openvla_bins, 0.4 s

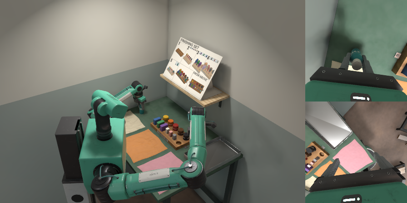R 235 239 1580, 1 84 54, 5 54 -84, 110. L -91 46 2272, 13 77 62, 66 40 -64, 35. Base. Camera 1321, -1 -84 -54

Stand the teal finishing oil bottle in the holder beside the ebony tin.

128 128 128 128 128 128 255 129 127 127 128 128 128 76 128 128 128
